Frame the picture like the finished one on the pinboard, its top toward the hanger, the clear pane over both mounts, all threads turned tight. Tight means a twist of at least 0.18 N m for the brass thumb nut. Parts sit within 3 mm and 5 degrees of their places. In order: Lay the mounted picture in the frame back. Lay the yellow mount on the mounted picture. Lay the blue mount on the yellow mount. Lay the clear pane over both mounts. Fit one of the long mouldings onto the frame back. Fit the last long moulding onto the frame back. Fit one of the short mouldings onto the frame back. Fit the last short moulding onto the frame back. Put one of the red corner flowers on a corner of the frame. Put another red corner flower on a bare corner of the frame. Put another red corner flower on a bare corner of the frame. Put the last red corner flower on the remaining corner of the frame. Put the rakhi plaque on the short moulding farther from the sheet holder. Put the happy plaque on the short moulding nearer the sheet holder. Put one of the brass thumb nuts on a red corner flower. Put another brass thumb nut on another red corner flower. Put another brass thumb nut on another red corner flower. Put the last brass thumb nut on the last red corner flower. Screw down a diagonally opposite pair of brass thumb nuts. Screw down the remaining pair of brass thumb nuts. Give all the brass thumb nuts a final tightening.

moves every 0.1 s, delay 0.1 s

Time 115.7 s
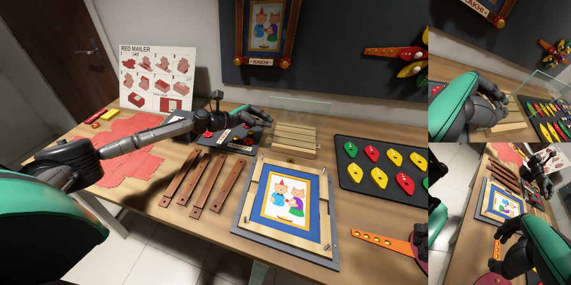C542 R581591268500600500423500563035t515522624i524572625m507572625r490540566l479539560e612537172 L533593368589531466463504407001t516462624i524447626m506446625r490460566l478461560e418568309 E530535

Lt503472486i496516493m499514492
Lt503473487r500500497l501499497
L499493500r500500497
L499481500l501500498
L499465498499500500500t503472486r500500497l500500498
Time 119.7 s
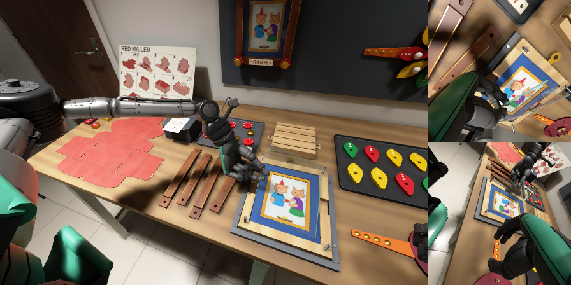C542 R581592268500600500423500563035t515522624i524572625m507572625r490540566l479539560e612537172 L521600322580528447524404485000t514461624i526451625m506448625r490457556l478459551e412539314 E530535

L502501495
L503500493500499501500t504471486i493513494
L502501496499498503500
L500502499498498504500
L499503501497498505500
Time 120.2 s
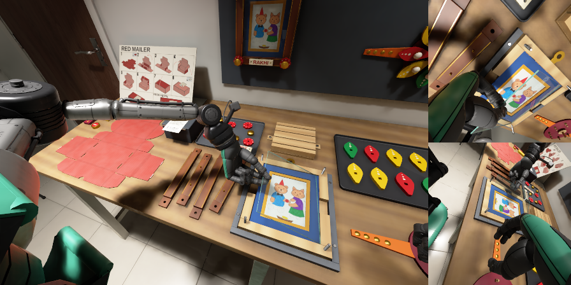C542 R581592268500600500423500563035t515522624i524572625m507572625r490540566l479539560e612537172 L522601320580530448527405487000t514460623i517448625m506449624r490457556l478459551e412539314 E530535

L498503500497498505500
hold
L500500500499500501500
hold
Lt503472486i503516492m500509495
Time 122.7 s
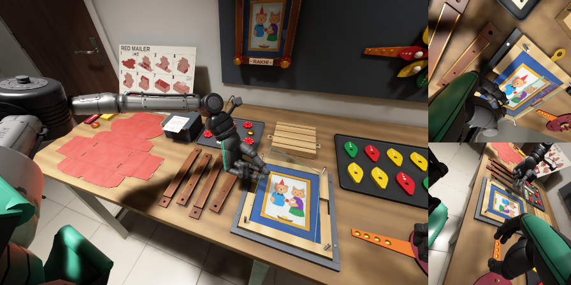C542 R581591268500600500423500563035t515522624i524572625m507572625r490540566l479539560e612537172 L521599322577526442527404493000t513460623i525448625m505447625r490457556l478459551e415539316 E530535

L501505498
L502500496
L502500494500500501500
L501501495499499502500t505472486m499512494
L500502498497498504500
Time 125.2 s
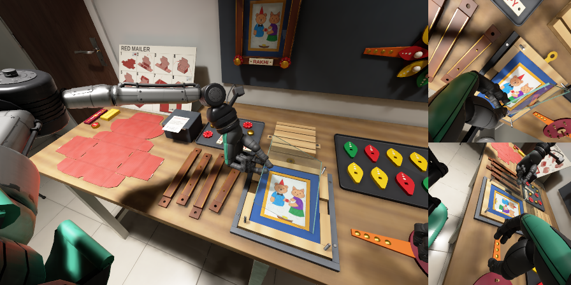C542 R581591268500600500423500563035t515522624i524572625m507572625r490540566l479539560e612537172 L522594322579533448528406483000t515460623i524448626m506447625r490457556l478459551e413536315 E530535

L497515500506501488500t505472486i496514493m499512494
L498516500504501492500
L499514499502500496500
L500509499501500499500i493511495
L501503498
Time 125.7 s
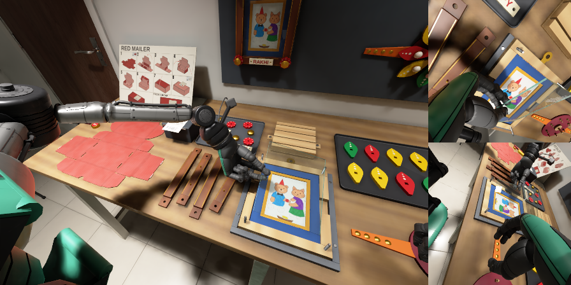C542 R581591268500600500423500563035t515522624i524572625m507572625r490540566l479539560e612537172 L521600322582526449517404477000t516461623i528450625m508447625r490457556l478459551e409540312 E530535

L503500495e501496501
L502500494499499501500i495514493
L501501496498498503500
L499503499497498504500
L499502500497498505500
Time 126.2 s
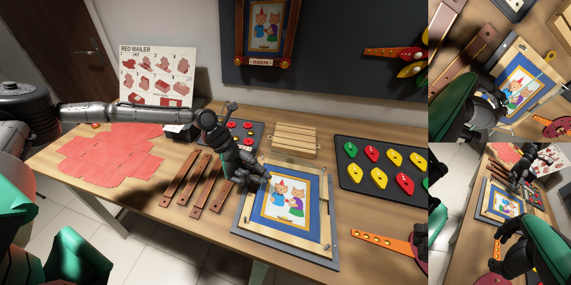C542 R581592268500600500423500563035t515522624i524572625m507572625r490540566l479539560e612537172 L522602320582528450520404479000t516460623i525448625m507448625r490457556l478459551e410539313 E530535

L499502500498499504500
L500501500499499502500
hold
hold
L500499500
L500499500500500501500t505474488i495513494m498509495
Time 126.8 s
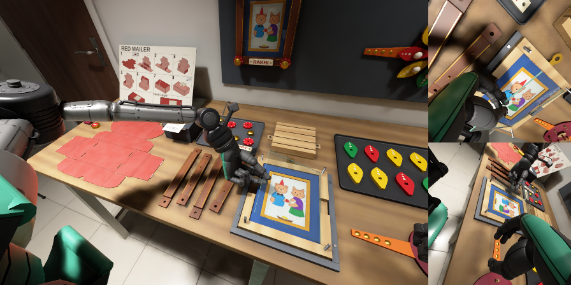C542 R581591268500600500423500563035t515522624i524572625m507572625r490540566l479539560e612537172 L522602321581530450524405482000t516460623i525448625m507448625r490457556l478459551e411539314 E530535

L500500500501500505500t504478490i496511495m498507496
L499501499503500510500t504481492i497510496m499506497
L499502499505499514500t504484494i498509496m500504498
L499503499505499517500t503486495i498509497
L499503500505499518500t503487496m499504498
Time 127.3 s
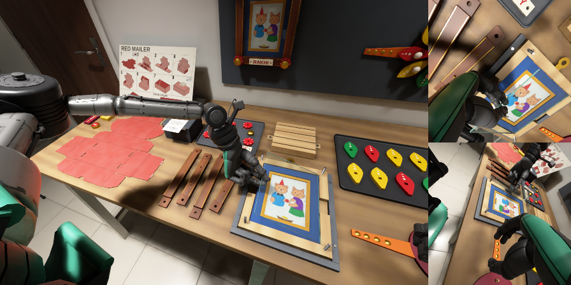C542 R581591268500600500423500563035t515522624i524572625m507572625r490540566l479539560e612537172 L521604321576544453538410478000t516460623i524447626m507447625r490457556l478459551e414537315 E530535

L500503500506499518500t503489496i498509497
L500505499506499518500e527486509
L500506499506500518500t503490496i497508496e532487509
L501507499506500518500e533488508
L502508499507500518500t503491497i498508497
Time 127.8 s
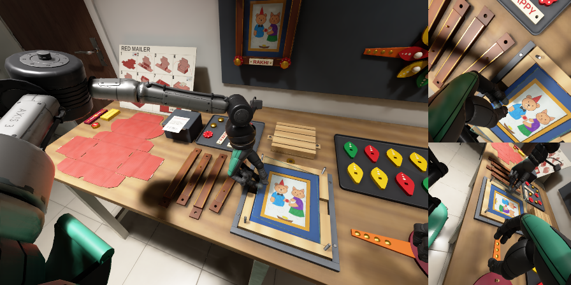C542 R581591268500600500423500563035t515522624i524572625m507572625r490540566l479539560e612537172 L520607321559569459563428471000t516460623i524446626m506446626r490457556l478459551e427531320 E530535

L502508499507500516500
L502507499506500513500i498509497
L501504499504500508500t503492497
L500502499502500504500t503492498
hold
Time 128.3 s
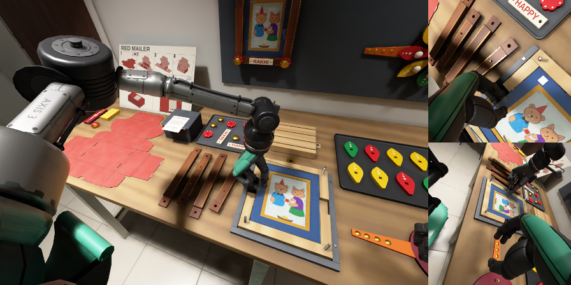C542 R581591268500600500423500563035t515522624i524572625m507572625r490540566l479539560e612537172 L520610321544583466577446465003t516460623i525441627m506443627r490457556l478459551e440528322 E530535

hold
L501501499500500503500t502496499i498507498m500504498
L501500499501500504500t500500499i500501500m500501500
L501500499502500505500t500501500i500499500m500499500
L501500499502501504500t500502500i500499499m500499499
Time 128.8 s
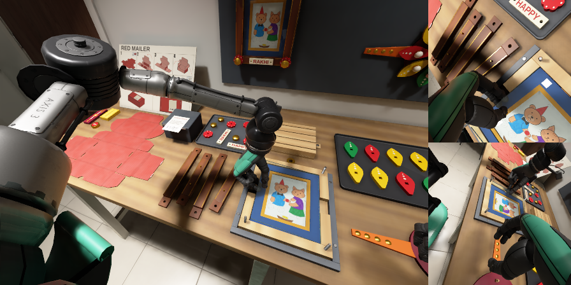C542 R581591268500600500423500563035t515522624i524572625m507572625r490540566l479539560e612537172 L520610321541585467579449465006t515461623i526439628m506442628r490457556l478459551e442527322 E530535

L501499499502501504500t500503500i499499499m500498499
L501499499501500504500t500504500i499498499m500498499
L501499500502500504500t500512501i500491499m499492498r500502504l500500502
L501500500502500504500t500519501i499489498m499486498l500501503
L500499500502500504500t500514501i499493499m499487497r500502507l501502506
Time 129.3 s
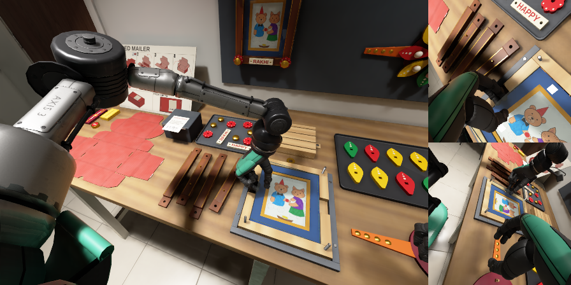C542 R581591268500600500423500563035t515522624i524572625m507572625r490540566l479539560e612537172 L520610321536588469581454463020t515469623i525434626m506435626r490458558l478459552e445527322 E530535

L500499499501500503500t500505501r500500504
L502499499t500498500i500501500m500499499r500500504l500500503
L503500499500500501500t500497500i500502500m501504501r500500502l500500502
L499499500i500503500m501505501r500500502
L493496502l501501502
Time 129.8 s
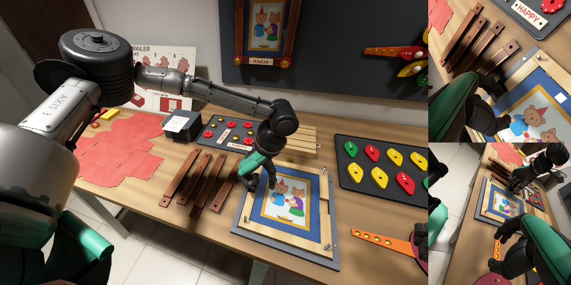C542 R581591268500600500423500563035t515522624i524572625m507572625r490540566l479539560e612537172 L521611320532590470583458463034t515476624i524429626m506427625r490459564l478460558e448526322 E530535

L488489505r500501501
L486481507499499501500r500501501
L484472508497499502500r500501501e484486497
L482467508496499503500i500499500
L483468508497500502500
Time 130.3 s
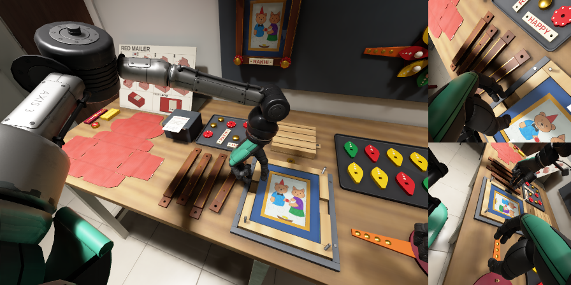C542 R581591268500600500423500563035t515522624i524572625m507572625r490540566l479539560e612537172 L514600324530590468584459465031t515476624i524431626m506430625r490460566l479461559e441522321 E530535

L486474506498500502500
L492485504
hold
L500500500499500500500
hold
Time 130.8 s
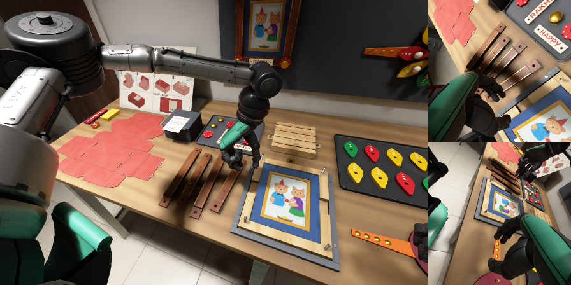C542 R581591268500600500423500563035t515522624i524572625m507572625r490540566l479539560e612537172 L510593325529590466585460466032t515476624i524430626m506430625r490460566l479461559e437520320 E530535

hold
L508506497
L516514493
L518521492
L514524494
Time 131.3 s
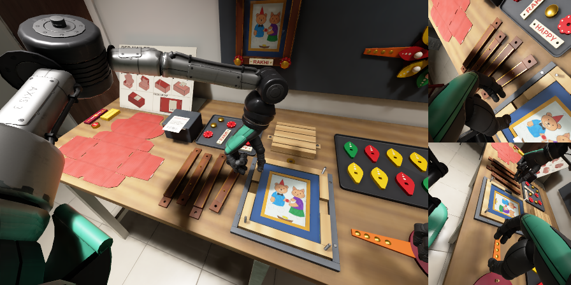C542 R581591268500600500423500563035t515522624i524572625m507572625r490540566l479539560e612537172 L514597324529589465585459466032t515476624i524430626m506430625r490460566l479461559e440521321 E530535

L508524497
L504523499e509506501
L502521499
L502520499
L505514497
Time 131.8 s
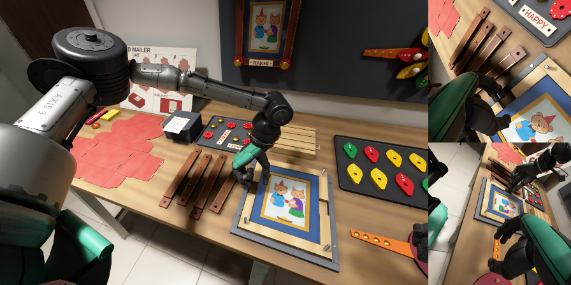C542 R581592268500600500423500563035t515522624i524572625m507572625r490540566l479539560e612537173 L517609323529589465585459466032t515476624i524430626m506430625r490460566l479461559e447526322 E530535

L508507497
L508501497
L506500497
L505499497
L505499498
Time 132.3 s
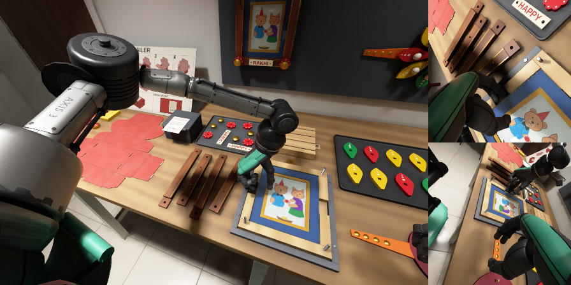C542 R581592268500600500423500563035t515522624i524572625m507572625r490540566l479539560e612537173 L521612321529589466585459466032t515476624i524430626m506430625r490460566l479461559e450528322 E530535

hold
L501499500
L497493501
L494485502i500502499
L494474502
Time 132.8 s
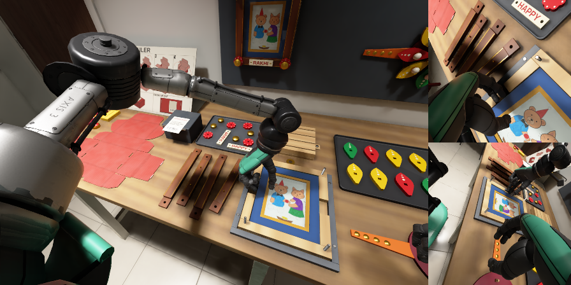C542 R581592268500600500423500563035t515522624i524572625m507572625r490540566l479539560e612537173 L521610321529589466585459466032t515476624i524430626m506430625r490460566l479461559e451528322 E530535

L493467502
L488466505i500499500
L481470508e480486497
L478480509e478490497
L479489508e481494497
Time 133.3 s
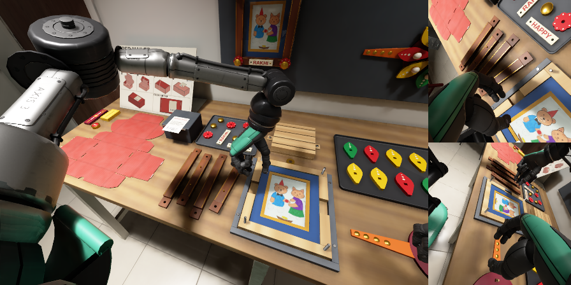C542 R581592268500600500423500563035t515522624i524572625m507572625r490540566l479539560e612537172 L515595324529589466585459466031t515476624i524430625m506430625r490460566l479461559e443521321 E530535

L486495505
hold
hold
hold
hold
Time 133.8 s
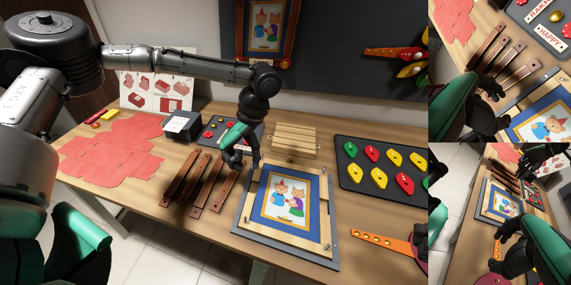C542 R581592268500600500423500563035t515522624i524572625m507572625r490540566l479539560e612537173 L510594325529589466585459466032t515476624i524430625m506430625r490460566l479461559e437520320 E530535

L487500504503500503500t500502500i500499500m500499500
L472500509506499505500
L457501513509499508500
L448501515511499510500
L443502517512499511500e467498490
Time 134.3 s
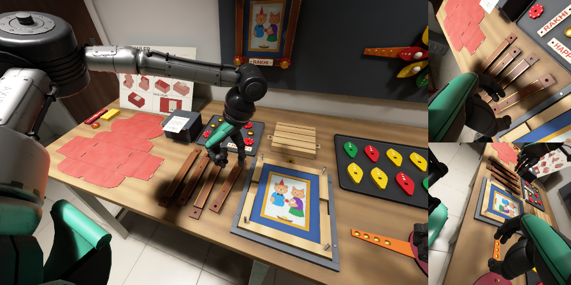C542 R581591268500600500423500563035t515522624i524572625m507572625r490540566l479539560e612537172 L498594330522594474588469464034t515478624i524429625m506429625r490460566l479461559e431519319 E530535

L441501518512499511500e466499488
L441501518512499512500
L443503517512499512500
L451511514511499510500
L463520511508499508500
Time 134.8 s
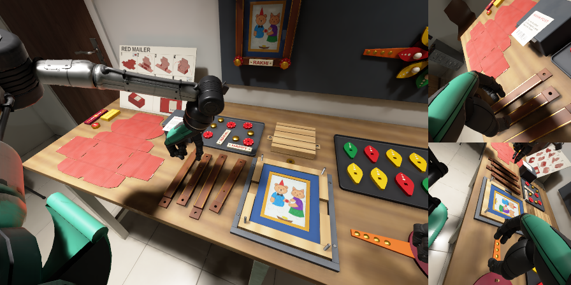C542 R581592268500600500423500563035t515522624i524572625m507572625r490540566l479539560e612537173 L469596339505600494592493462034t515478624i524429625m506429625r490460566l479461559e414520313 E530535

L479526506505499505500e493515500
L492527502e500514502
L499518500
L500507500
hold
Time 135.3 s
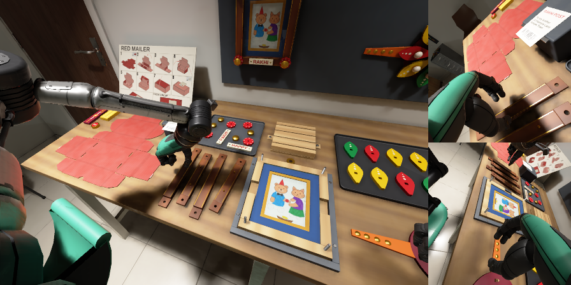C542 R581591268500600500423500563035t515522624i524572625m507572625r490540566l479539560e612537172 L461606341499600500593501462034t515478624i524429625m506429625r490460566l479461559e410526312 E530535

hold
hold
L500508500
L500516500e501511502
L499522500500499500500e502515503
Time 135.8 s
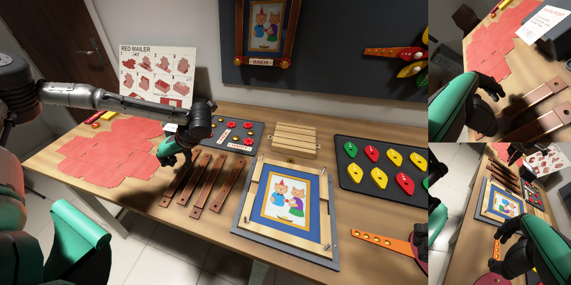C542 R581591268500600500423500563035t515522624i524572625m507572625r490540566l479539560e612537172 L461608341499600500593501462034t515478624i524429625m506429625r490460566l479461559e410527312 E530535

L499521500e503514503
L500518499e501512502
L501512500
L500507499
hold
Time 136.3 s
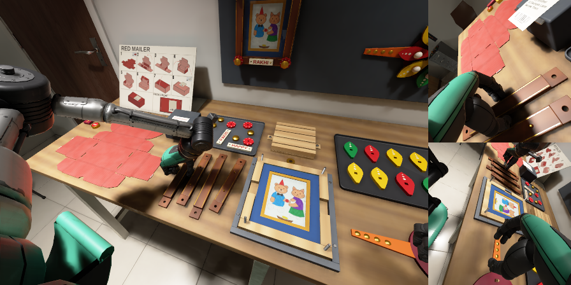C542 R581591268500600500423500563035t515522624i524572625m507572625r490540566l479539560e612537172 L461617341499600500593501463034t515478624i524429625m506429625r490460566l479461559e411533314 E530535

hold
hold
Lt500497500i500501500m500502500
Lt500495500i500504500m500505500
hold
Lt500496500i500503500m500505500
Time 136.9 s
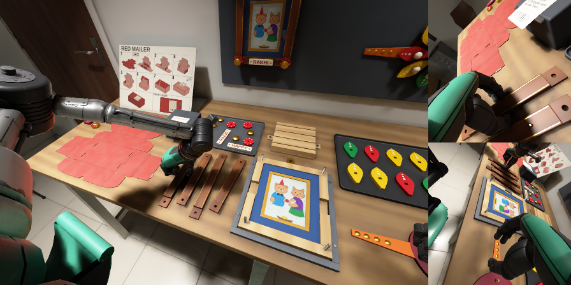C542 R581591268500600500423500563035t515522624i524572625m507572625r490540566l479539560e612537172 L461617341499600500593501463027t515475624i524432625m506433625r490460566l479461559e411534314 E530535

Lt500499500i500503500m500505500
Lt500501500i500504500m500499500
Lm500499500
Lt500494499i499500500m500503499
Lt501482496i499505499m499509497r500500498l500499498
Lt502473491i498510497m499514495r500500497l501500497
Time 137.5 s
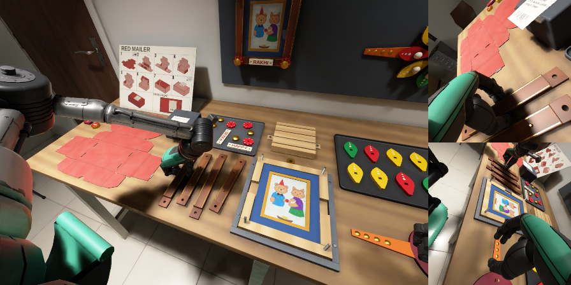C542 R581591268500600500423500563035t515522624i524572625m507572625r490540566l479539560e612537172 L461617341499600500593501463025t515475624i524434625m506434625r490460566l479461559e411533314 E530535

L500498500t503472490i498513496m499515494l501500497
L500486500t503472490i498514495r500500497l501500497
L500472500m500515494r500500497
L503457499500503500500l500500498
L509453496500509500500t502473490i499513496r500500497l500500498
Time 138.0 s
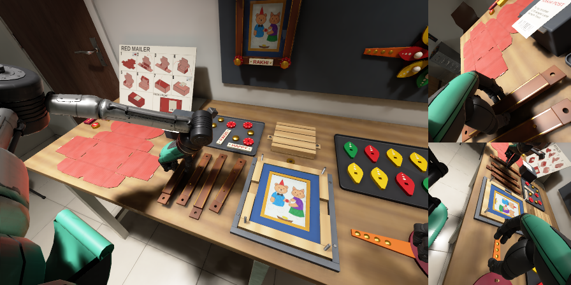C542 R581591268500600500423500563035t515522624i524572625m507572625r490540566l479539560e612537172 L461608341499600500593501462022t516472624i523435625m507435625r490460561l479461555e409531312 E530535

L524464491500522500500
L538482486500535500500r500499497l500499498e508488504
L547495484500543500500e514489507
L549498483500545500500e514491507
L548500482499545500500e513494506
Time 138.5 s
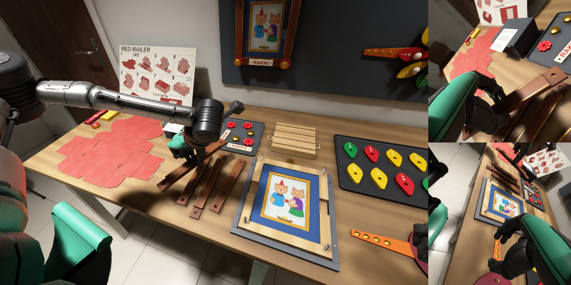C542 R581592268500600500423500563035t515522624i524572625m507572625r490540566l479539560e612537172 L476598336499600501564501423022t515472624i524435625m507435625r490459557l479460552e411527313 E530535

L548500482499545500500r499499499l500499499e512494506
L548500483500545499500e511495504
L548501482500545499500e510497504
L549498483500545499500r500498499l500499499e508497503
L548499482499546499500e509497503
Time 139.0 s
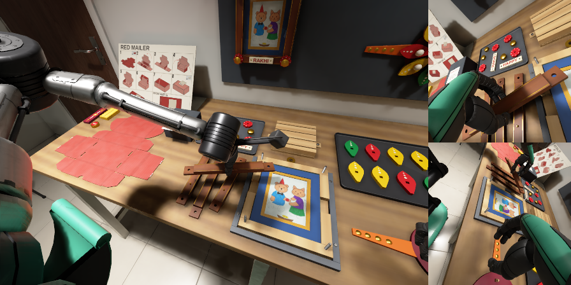C542 R581591268500600500423500563035t515522624i524572625m507572625r490540566l479539560e612537172 L500597327499600501492501400022t516472624i524435625m507435625r490458557l478459551e417523315 E530535

L548500483499546499500e513496503
L548500483500545499500e514495505
L549500483500545499500e518496506
L549501483499545499500e523496506
L550498484499545498500e529491506
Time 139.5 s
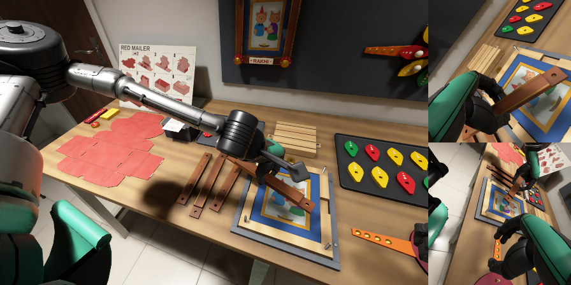C542 R581591268500600500423500563035t515522624i524572625m507572625r490540566l479539560e612537172 L524598318499600501424499435022t516472624i524435625m507435625r490457556l478458550e425521318 E530535

L548499484499545498500
L545501484499543499500
L545499486499540499500
L544499487500538498500
L542501487499537498500
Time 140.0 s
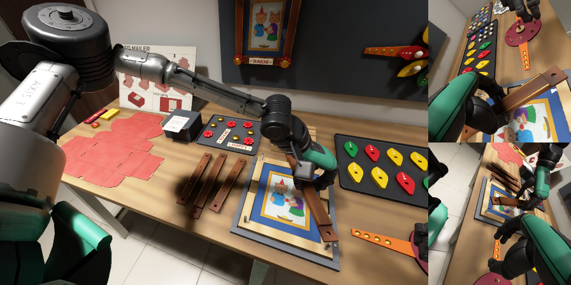C542 R581591268500600500423500563035t515522624i524572625m507572625r490540566l479539560e612537172 L547598310498600500400498504022t516472624i524435625m507435625r490457556l478458550e443518320 E530535

L531507490499528498500
L517515494499516499500
L505515498500506499500
L501508499
hold
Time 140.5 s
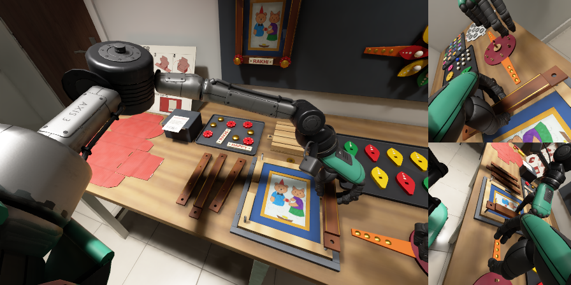C542 R581591268500600500423500563035t515522624i524572625m507572625r490540566l479539560e612537172 L557603306500600500407500537022t515472624i524435625m507435625r490457556l478458550e456531322 E530535

hold
L500502500
L500505501501499499500
L500506501
L500505500
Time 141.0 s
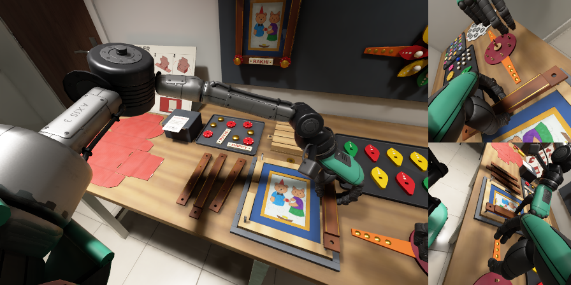C542 R581591268500600500423500563035t515522624i524572625m507572625r490540566l479539560e612537172 L558604306501600500407501536022t516472624i524435625m507435625r490457556l478458550e456532322 E530535

L500504500
L500503500
hold
L500500500
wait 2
L500504499e503498499
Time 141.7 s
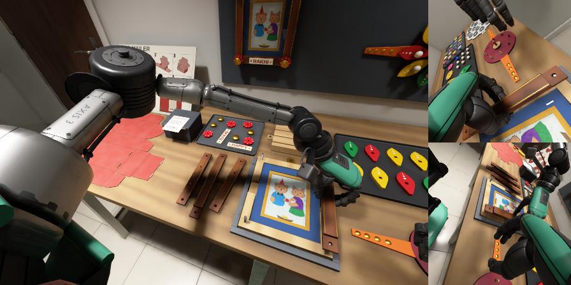C542 R581591268500600500423500563035t515522624i524572625m507572625r490540566l479539560e612537172 L558606307501600501407501536022t516472624i524435625m507435625r490457556l478458550e456533322 E530535

L500508499
L500510500
L500511500
L500509500
L500508500
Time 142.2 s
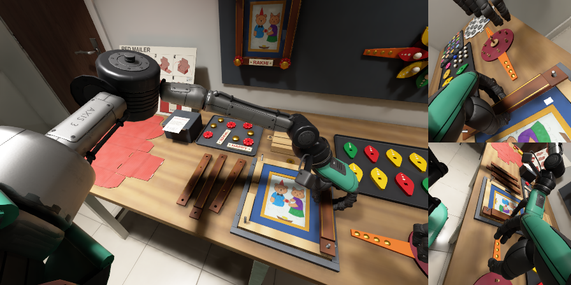C542 R581592268500600500423500563035t515522624i524572625m507572625r490540566l479539560e612537173 L558611307501600501407501536022t515472624i524435625m507435625r490457556l478458550e457534322 E530535

Lt503473490m498516493
hold
L500500500
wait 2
Lt502486496i499506498m500508497
L500499500t500499500i500500501m500501500
Lt500501500i500499500m500499500
L500496500t500501500i500498500m500498500
L500484500t500501500i500498500m500498500
